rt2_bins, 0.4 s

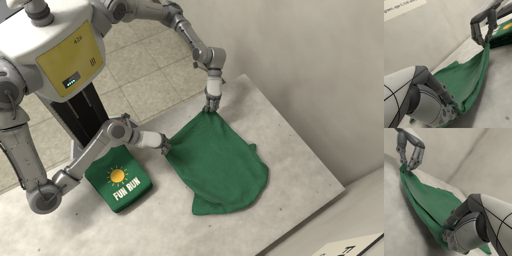R 470 27 89, 24 17 -96, 82 50 29, 0, tips 20 56 129, 25 65 137, 5 58 134, -11 54 132. L 517 305 90, 15 -27 -95, -58 76 -30, 0, tips 17 -43 135, 26 -57 136, 5 -53 136, -12 -51 132. Base. Camera 817 -301 1165, -25 39 -89, 81 58 3

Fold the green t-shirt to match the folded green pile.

0 103 133 102 125 130 135 255 128 128 129 128 128 128 128 128 128 128 128 128 103 132 102 136 126 124 255 128 128 128 128 128 128 128 128 128 128 128 128 128 128 128
